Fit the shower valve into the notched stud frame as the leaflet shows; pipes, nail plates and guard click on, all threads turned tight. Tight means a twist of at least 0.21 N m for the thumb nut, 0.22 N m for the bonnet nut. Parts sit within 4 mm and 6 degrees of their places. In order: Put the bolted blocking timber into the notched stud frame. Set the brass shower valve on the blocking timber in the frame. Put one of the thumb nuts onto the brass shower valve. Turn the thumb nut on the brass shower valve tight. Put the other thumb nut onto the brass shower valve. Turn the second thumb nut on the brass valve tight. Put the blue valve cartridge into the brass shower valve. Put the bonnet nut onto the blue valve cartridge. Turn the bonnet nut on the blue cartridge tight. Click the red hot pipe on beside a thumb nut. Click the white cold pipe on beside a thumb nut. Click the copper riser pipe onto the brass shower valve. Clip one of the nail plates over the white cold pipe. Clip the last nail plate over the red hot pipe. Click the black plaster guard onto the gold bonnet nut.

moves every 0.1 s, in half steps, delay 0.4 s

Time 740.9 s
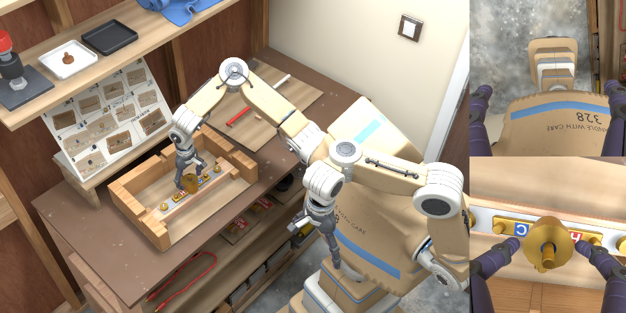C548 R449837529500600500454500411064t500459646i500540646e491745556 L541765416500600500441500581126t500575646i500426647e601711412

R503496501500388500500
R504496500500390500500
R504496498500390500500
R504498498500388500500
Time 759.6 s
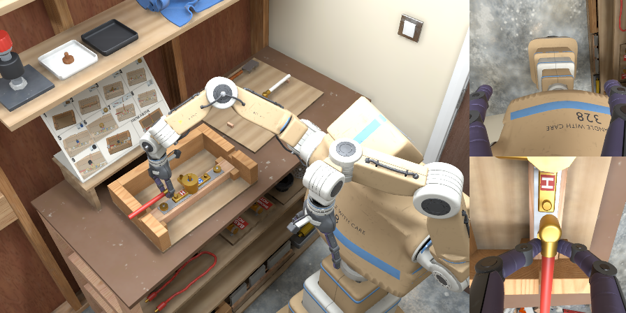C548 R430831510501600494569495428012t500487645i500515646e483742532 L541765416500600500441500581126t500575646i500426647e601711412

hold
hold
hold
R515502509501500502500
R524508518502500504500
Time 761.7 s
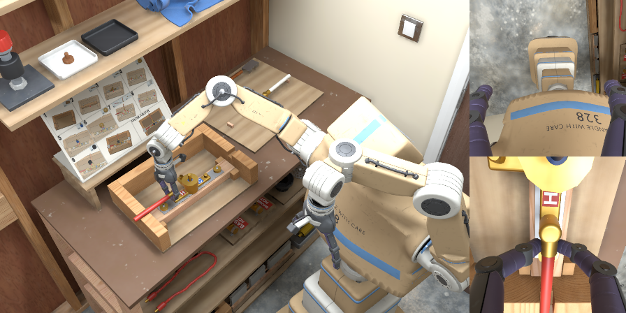C548 R432839514499600495569497428012t500487645i500515646e483744536 L541765416500600500441500581126t500575646i500426647e601711412

R504514500
R504516500
R504518500
R503520501
R503520501t500530482i500456471
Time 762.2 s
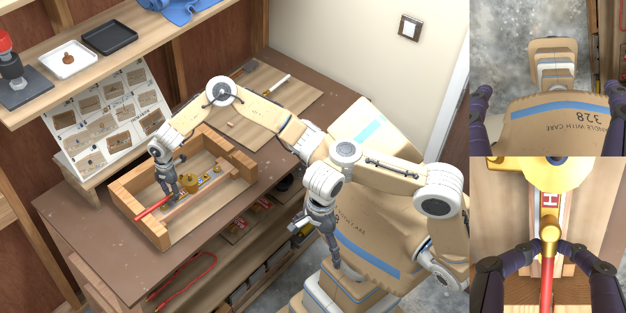C548 R432840514499600495569497428012t500487645i500515646e482745537 L541765416500600500441500581126t500575646i500426647e601711412

hold
R503500501
R505470498t500521487i500466475
R507464497t500521487
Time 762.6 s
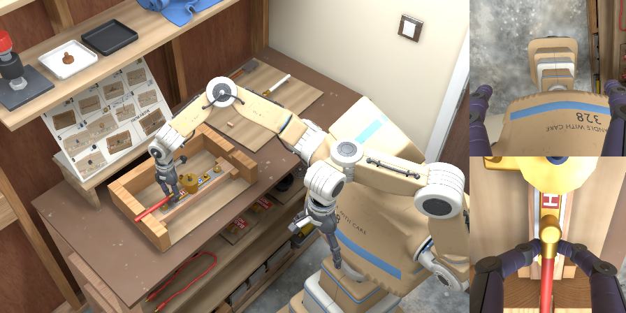C548 R432841514498600495569497428011t500487644i500515645e482746536 L542765416500600500441500581126t500575646i500426647e601711412

R505466496t500493504i500502502
R501476497t500505498i500485493
Rt500495503i500500501
Rt500510495i500481489
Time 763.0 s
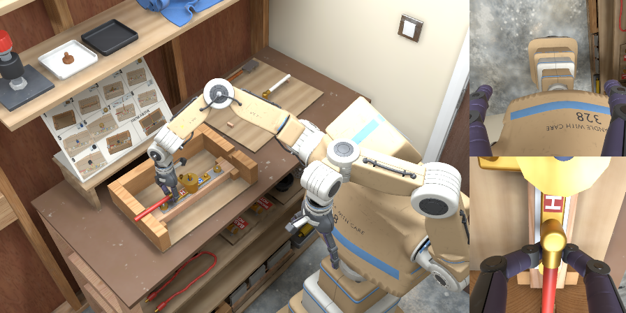C548 R432843514499600495569497428000t500496641i500505643e482746537 L541765416500600500441500581126t500575646i500426647e602710412

Rt500521487i500467476
Rt500527482i500460468
Rt500524484
Rt500525484
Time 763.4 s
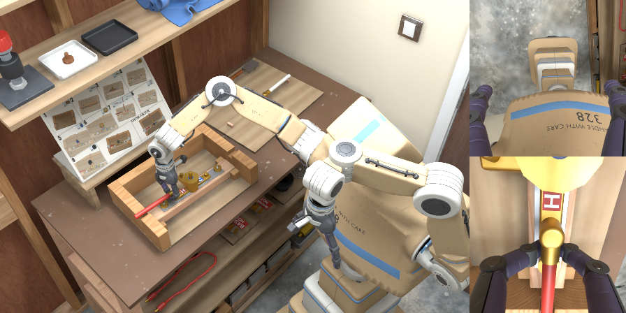C548 R433841514499600495569497428000t500492644i500507646e482745537 L541765416500600500441500581126t500575646i500426647e602710412

Rt500524485i500462470
Rt500513493i500478487
Rt500499500i500499500
Rt500498500i500502500
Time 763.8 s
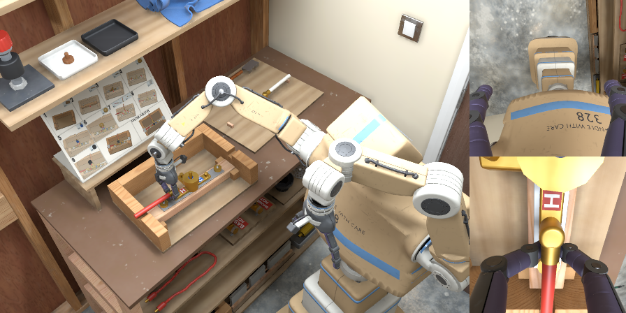C548 R433841514499600495569497428000t500495643i500504644e482745537 L541765416500600500441500581126t500575646i500426647e602710412

Rt500497499i500503499
Rt500490500i500511499
Rt500485501i500513499
Rt500485501i500511498
Rt500492501i500508499
Rt500499501i500502501
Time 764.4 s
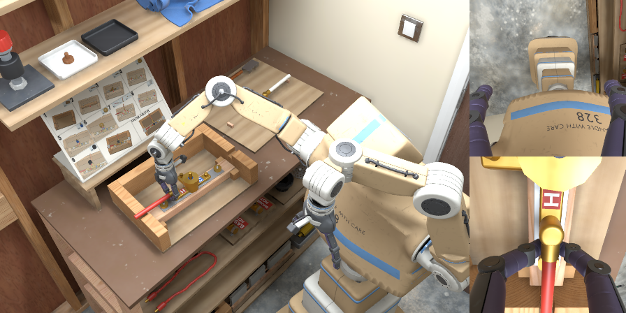C548 R432841514499600495569497428008t500488644i500513647e482745537 L541765416500600500441500581126t500575646i500426647e602710412

Rt500503501i500499501
hold
hold
Ri500499500
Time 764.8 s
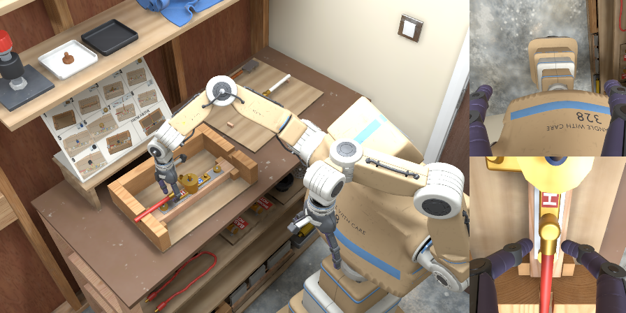C548 R432840514499600495569497428035t500474645i500525645e483744537 L541765416500600500441500581126t500575646i500426647e601711412

hold
R504496498502500499500
R504496498506500499500
R505494498510500498500
hold
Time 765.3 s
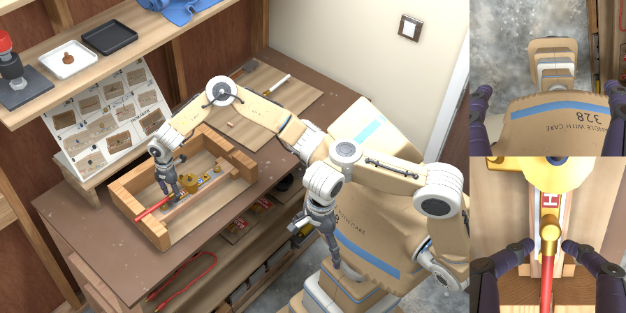C548 R432840514499600495569497428030t500477646i500523646e483744537 L541765416500600500441500581126t500575646i500426647e601711412

R505496498
R504496500501500502500
hold
hold
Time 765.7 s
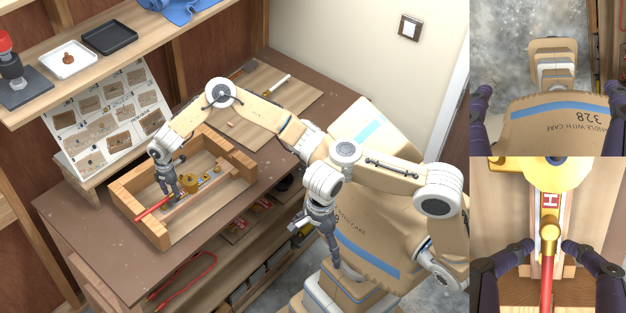C548 R433839514500600499569500428030t500477646i500523646e482744533 L541765416500600500441500581126t500575646i500426647e601711412

Rt500505500i500496500
hold
R503496501t500505500i500496500
Rt500505500i500496500
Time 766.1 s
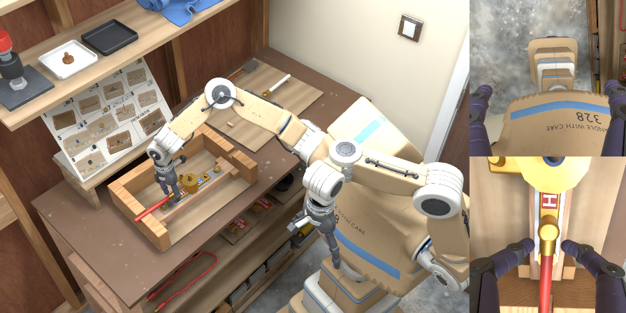C548 R433839514500600500569500428030t500477646i500523646e482744533 L541765416500600500441500581126t500575646i500426647e601711412

Rt500505500i500496500
Rt500505500i500496500
Rt500501500i500500501
Rt500512495i500482493
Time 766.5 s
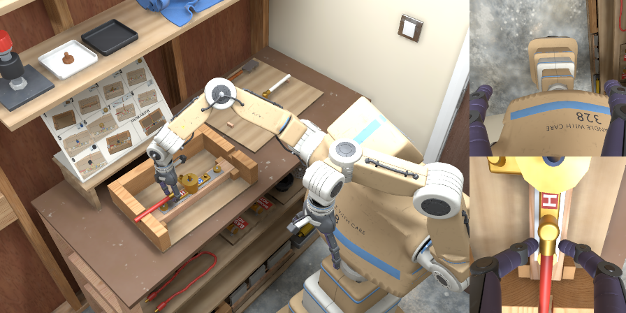C548 R433839514500600500569500428021t500482646i500519646e482744533 L541765416500600500441500581126t500575646i500426647e601711412

R505498498t500524487i500466481
Rt500532480i500456469
Ri500458471
Rt500532480i500457471
Rt500532481
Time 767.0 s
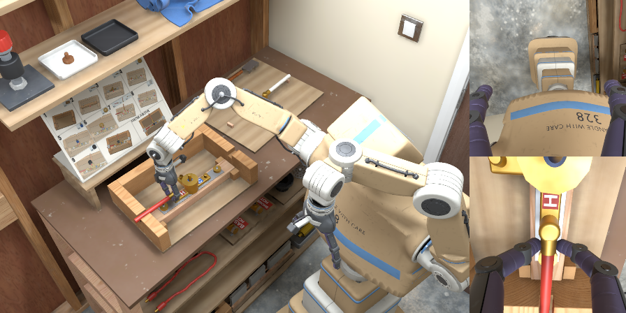C548 R433839514499600500569500428013t500485646i500515646e482744533 L541765416500600500441500581126t500575646i500426647e601711412

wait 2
R505494498
R505500498
R505508498
R505516498
R504520498
R504522498
hold
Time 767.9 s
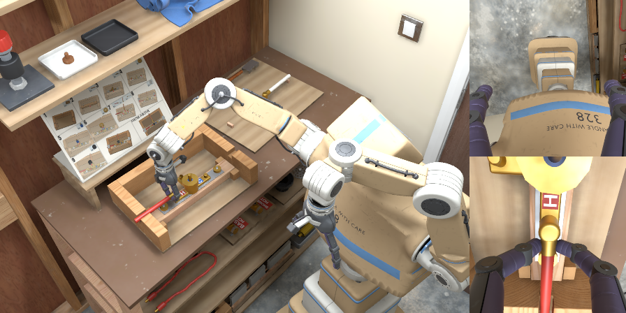C548 R433840514499600500569501428012t500486645i500515645e482744533 L541765416500600500441500581126t500575646i500426647e602710412

R505514498
R506502499
R506494499
R505488498
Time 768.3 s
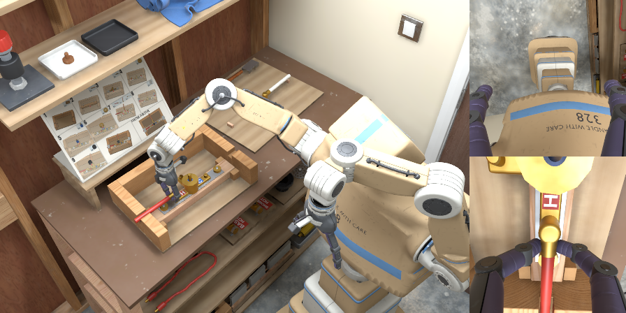C548 R433840514499600500569501427012t500487645i500515645e481745533 L542765416500600500441500581126t500575646i500426647e601711412

R505488498
R505490498500500500500
hold
hold
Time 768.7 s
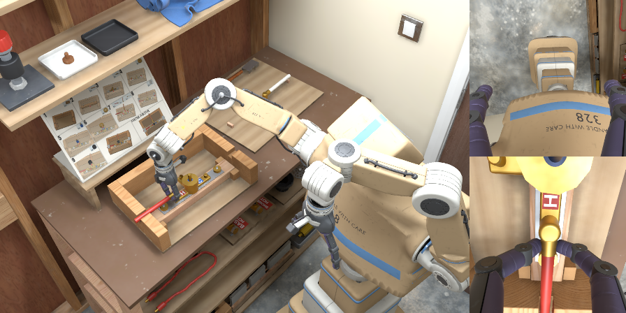C548 R433840514500600500569500428012t500486645i500515645e482744533 L541765416501600500441500581126t500575646i500426647e601711412

hold
Rt500528485i500462477
Rt500512495i500482493
Rt500499500i500501500
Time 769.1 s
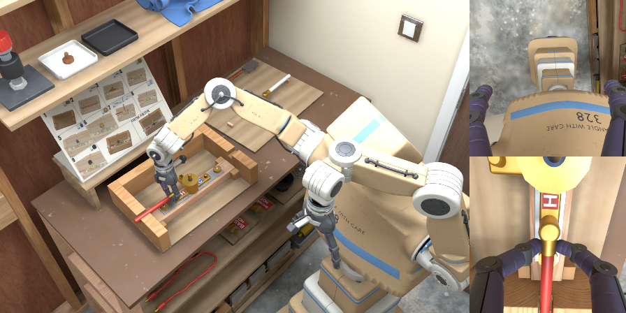C548 R433840513500600500569500428012t500486645i500515646e482744533 L541765416500600500441500581126t500575646i500426647e602711412

Rt500497500i500502500
R503492501t500496499i500504499
Rt500493500i500507500
hold
Ri500504501
hold
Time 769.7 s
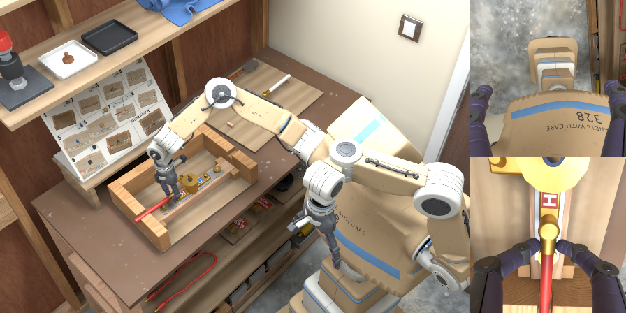C548 R433839513500600500569500428018t500483646i500517646e482743533 L541765416500600500441500581126t500575646i500426647e602710412

hold
R504470498t500498500i500502500
R504442498499500503500
R506430499500500513500t500498500e525472526
R509434500499500527500
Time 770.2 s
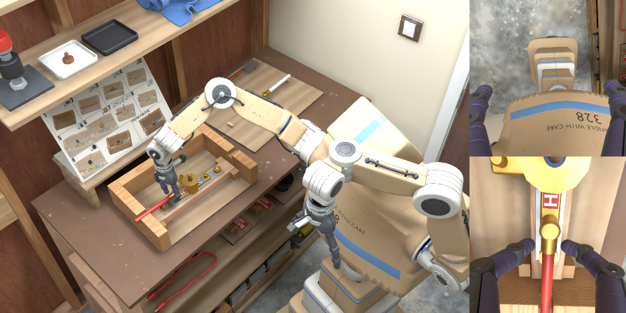C548 R433839514500600500569500428030t500477646i500523646e482743533 L541765416500600500441500581126t500575646i500426647e601711412

R507440501500500533500
R506448499499500531500
R504468498500500520500
hold
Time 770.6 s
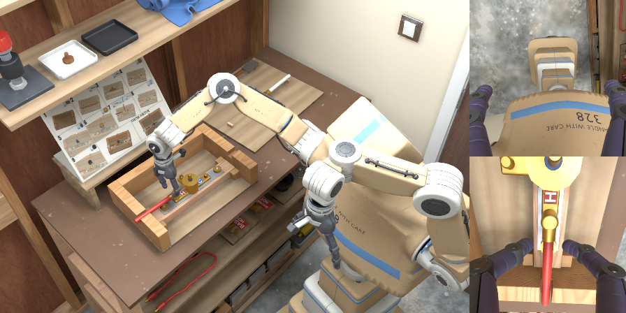C548 R433828513493600500569504428034t500475646i500525646e488737539 L541765416500600500441500581126t500575646i500426647e601711412

hold
hold
hold
B491498500
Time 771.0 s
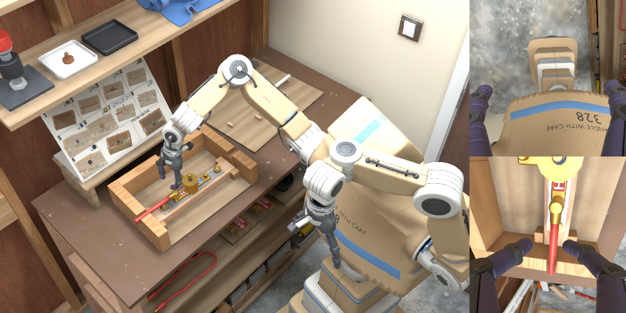C548 R433820514475597499567516428034t500474646i500525646e493734546 L542765416500600500441500581126t500575646i500426647e601711412

B477496500
B462493500
B452491500
B448490500
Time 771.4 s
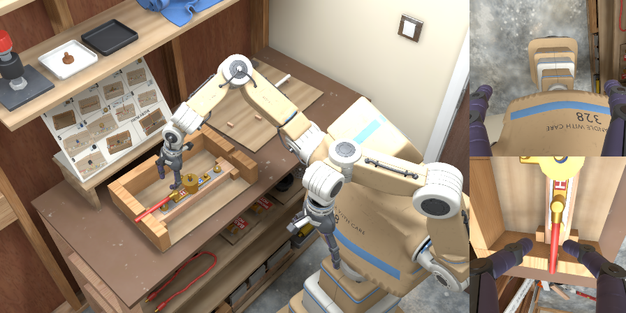C548 R433820514475597499567516428034t500474646i500525646e494734547 L541765416500600500441500581126t500575646i500426647e602711413

B453491500
B461493500
B476496500
hold
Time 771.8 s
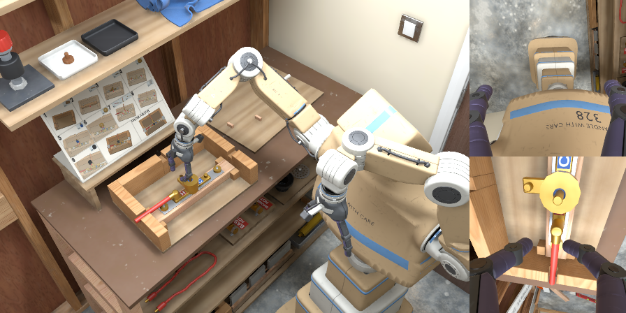C548 R445820527475597499567516428034t500474646i500525646e507734561 L554765430500600500441500581126t500575646i500426647e616710427

R499498494
hold
hold
hold
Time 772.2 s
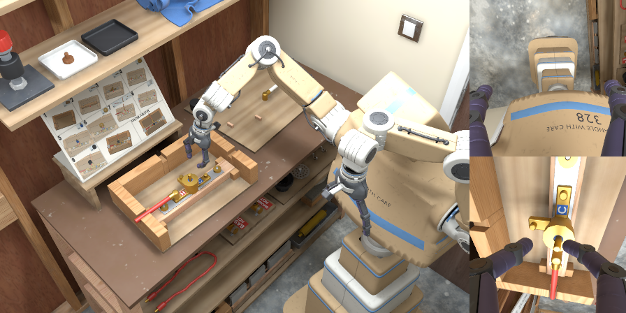C548 R455820537475597499567516428034t500474646i500525646e514734568 L563765439500600500441500581126t500575646i500426647e622711434

hold
hold
hold
hold
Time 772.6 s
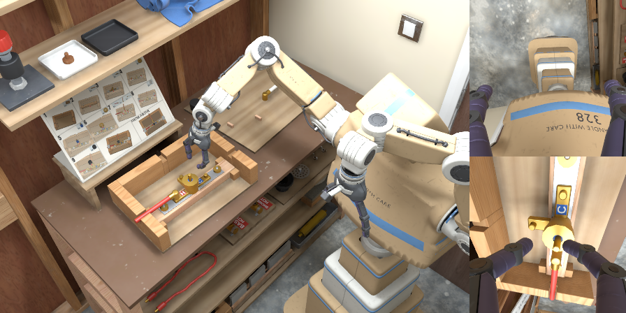C548 R454820536475597499567516428034t500474646i500525646e515734568 L562765439500600500441500581126t500575646i500426647e623711435

hold
R516504526500498496500
R530512552501498488500
R540518574501498482500
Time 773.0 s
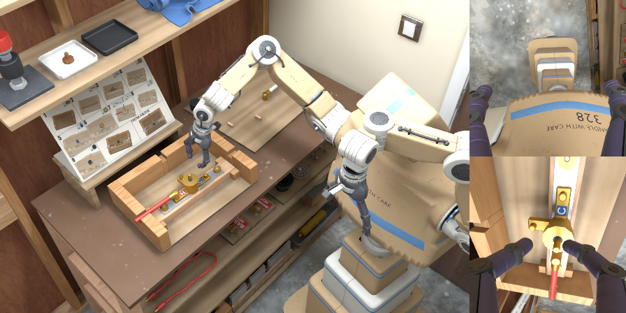C548 R454820536475597499567516428034t500474646i500525646e515734568 L562765439500600500441500581126t500575646i500426647e623711434

R545520583501498478500
R549520588502498479500
R549518588501498482500
R551516591502498486500
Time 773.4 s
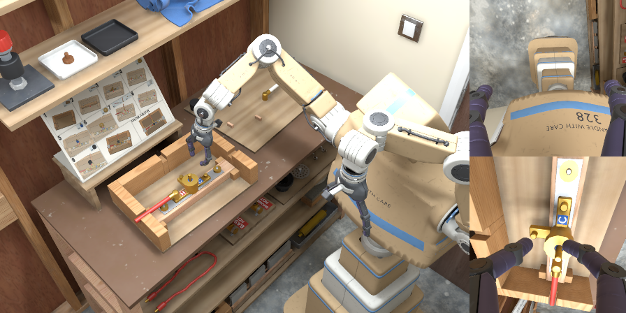C548 R458822543481598499569513428034t500474646i500525646e517736574 L563765439500600500441500581126t500575646i500426647e623711435

R554514594503498488500
R553508592503498492500
R551504593502498495500
R552500595
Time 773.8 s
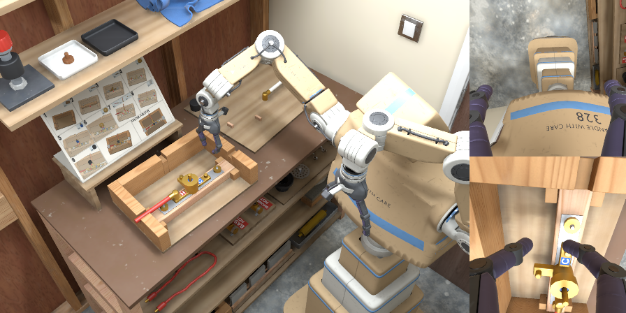C548 R468827562495600499571503430034t500474646i500525646e521740585 L562765439500600500441500581126t500575646i500426647e623711434

R554498594502498499500
R553496592
R551496593
R551496593
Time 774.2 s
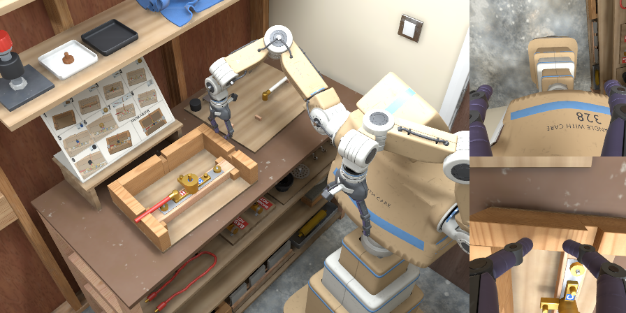C548 R478829582500600499572499431034t500474646i500525646e531741594 L563765439500600500441500581126t500575646i500426647e623711434

R553496592503498501500
R553496592
R554498594
R551502591502498499500
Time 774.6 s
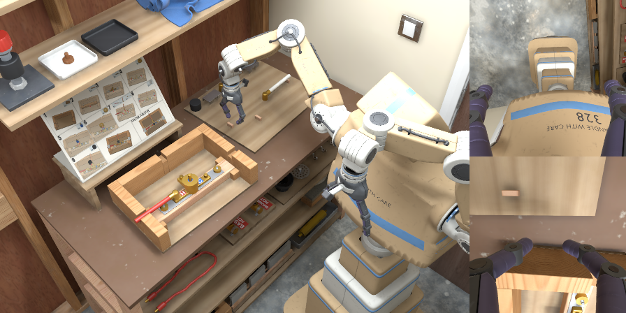C548 R488829602500600499573499431034t500474646i500525646e542740599 L563765439500600500441500581126t500575646i500426647e622711434

R551506593
R551510591501498502500
R553514592
R552518589
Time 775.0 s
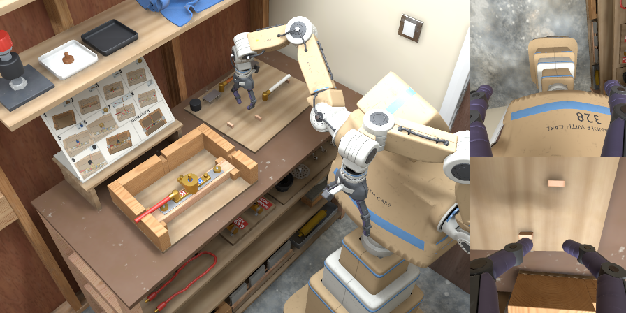C548 R499830623499600499574500432034t500474646i500525646e548740601 L563765439500600500441500581126t500575646i500426647e622711434

R548522586503498501500
R545524583
R540526572502498499500
R534528559
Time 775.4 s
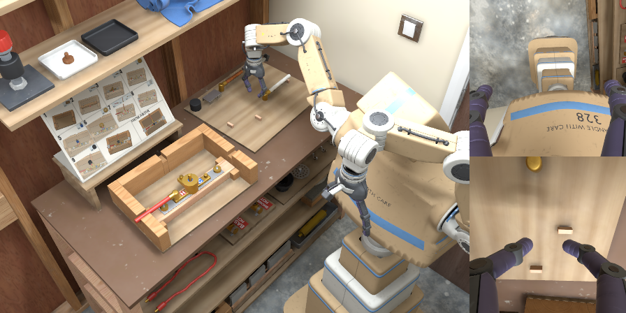C548 R509833643499600499574500433034t500474646i500525646e548744604 L563765439500600500441500581126t500575646i500426647e622711434

R523526540504500498500
R514516520
hold
hold
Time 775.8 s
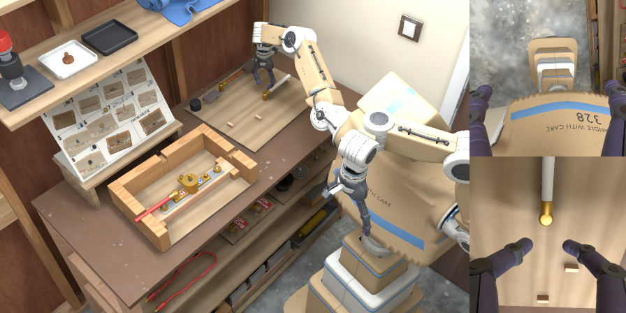C548 R518839660499600499576500434034t500474646i500525646e544755607 L563765439500600500441500581126t500575646i500426647e622711434

hold
hold
hold
R501498497
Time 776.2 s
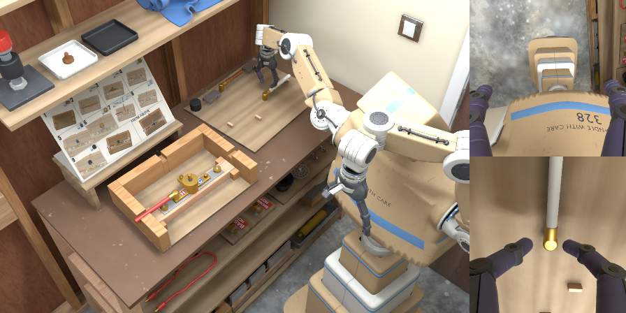C548 R520842664500600500575500434034t500474646i500525646e544758608 L563765439500600500441500581126t500575646i500426647e622711434

hold
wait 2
R506518495
R510538493
R508544494
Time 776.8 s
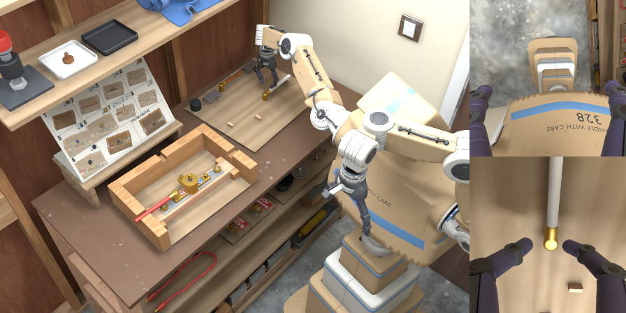C548 R520842664500600500575500434034t500474646i500525646e544758608 L563765439500600500441500581126t500575646i500426647e622711434

R505540496
R504526498
R504514498
hold
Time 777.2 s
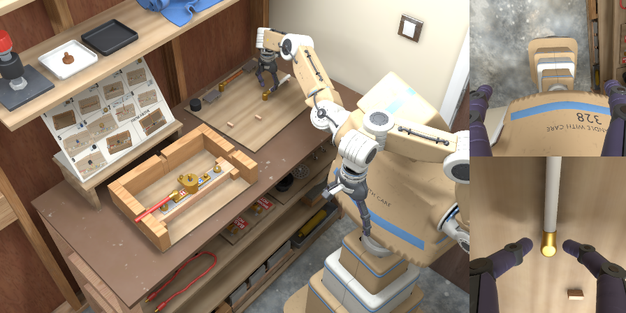C548 R521849663500600500575500434034t500474646i500525646e545761609 L563765439500600500441500581126t500575646i500426647e622711434

hold
hold
hold
Rt500505500i500495500
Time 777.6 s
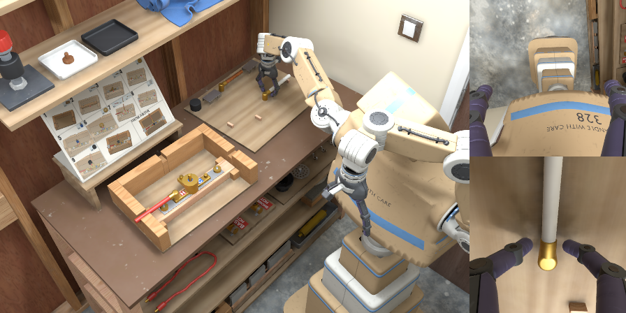C548 R521853663500600500575500434034t500474646i500525646e545764610 L563765439500600500441500581126t500575646i500426647e622711434

hold
Rt500505500
Rt500505500i500495500
Rt500505500i500495500
Rt500505500i500495500
Rt500505500i500495500
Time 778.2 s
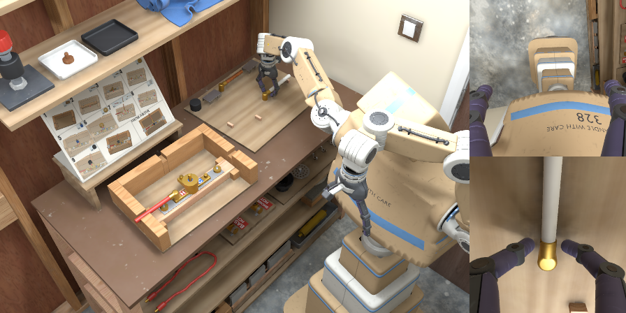C548 R521853663500600500575500434026t500479646i500521646e545764610 L563765439500600500441500581126t500575646i500426647e622711434

Rt500501500i500499500
Rt500513495i500481492
Rt500524487i500465480
Rt500532480i500456469
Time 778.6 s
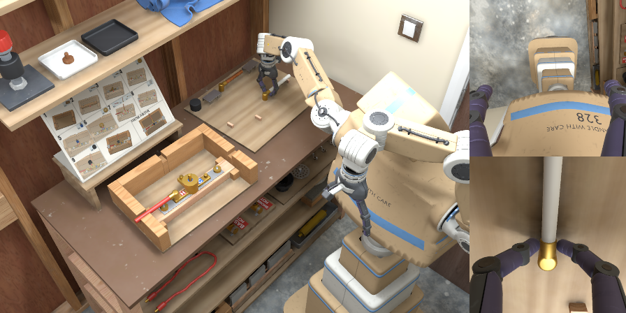C548 R521853663500600500575500434016t500484647i500517647e545764610 L563765439500600500441500581126t500575646i500426647e622711434

hold
Rt500530482i500456470
hold
hold
hold
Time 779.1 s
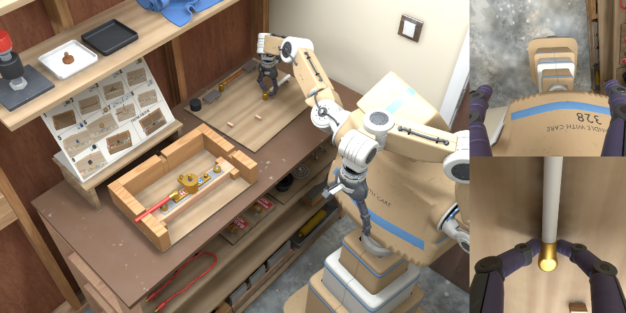C548 R521853663500600500575500434012t500487645i500515646e545764610 L563765439500600500441500581126t500575646i500426647e622711434

R500468491
R495440480500502500500
R488428459
R478428437
R470434424
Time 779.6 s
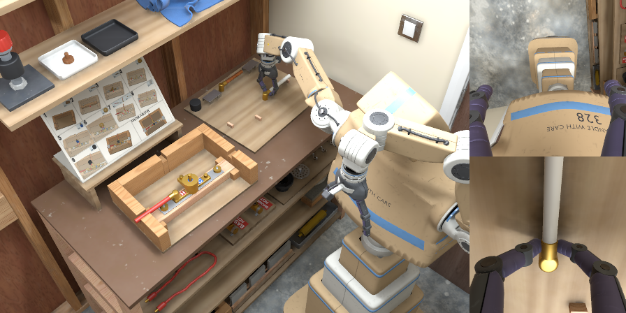C548 R521851663500600500575500434012t500487645i500515646e545762610 L563765439500600500441500581126t500575646i500426647e622711434

R465442415497502499500
R464450411
R465456408497502499500
R464464407
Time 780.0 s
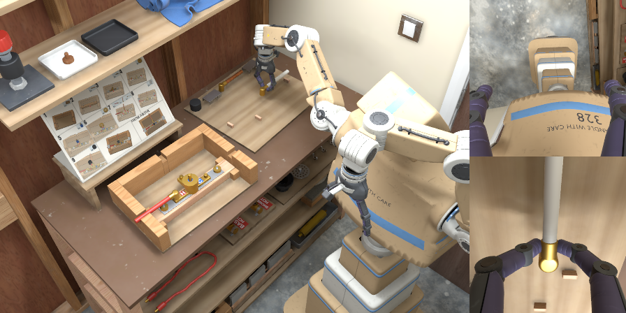C548 R516837651500600501575501434012t500487645i500515646e549747605 L563765439500600500441500581126t500575646i500426647e622711434

R463472405498504501500
R461480401
R461488401
R461494401
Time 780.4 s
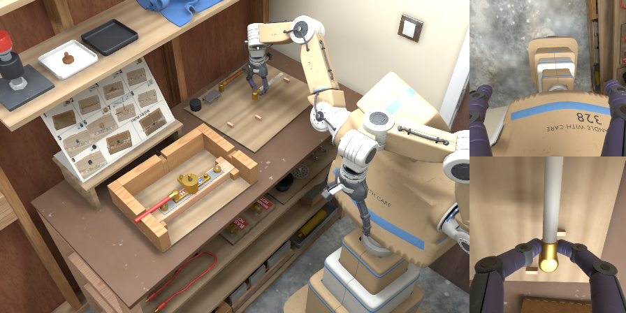C548 R508828632500600501574500433012t500487645i500515646e552737600 L563765439500600500441500581126t500575646i500426647e622711434

R461496401497502499500
R460498402498504501500
R460498404
R461498401
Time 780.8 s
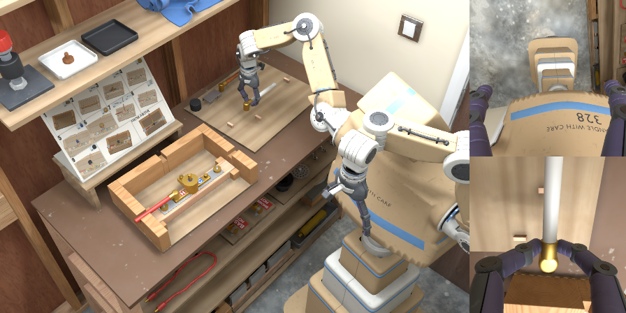C548 R499826611500600501573501432012t500487645i500515646e551735598 L563765439500600500441500581126t500575646i500426647e622711434

R462496403497502499500
R461498401
R462498403498502501500t500529483i500455469
R462500403498502501500
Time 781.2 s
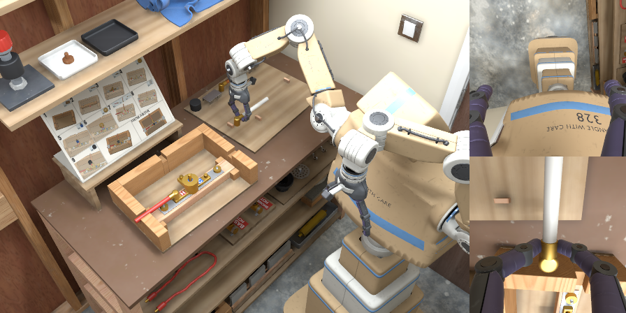C548 R491826591500600501572501430012t500487645i500515646e543735596 L563765439500600500441500581126t500575646i500426647e622711434

R460500402499502498500
R460500402499502498500
R460502402499502498500
R463504409497502499500
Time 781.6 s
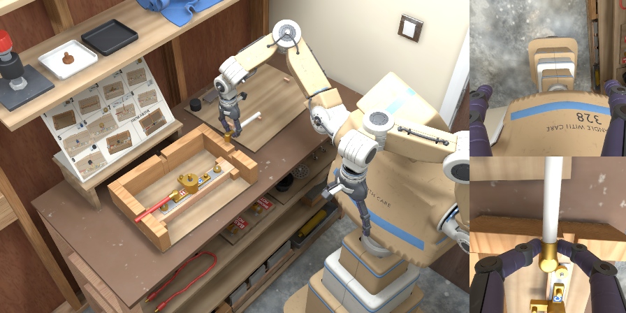C548 R482826570501600501571500429012t500487645i500515646e530737590 L562765439500600500441500581126t500575646i500426647e623711434

R469508417497502499500
R475512437
R482516456500500500500
R492510477
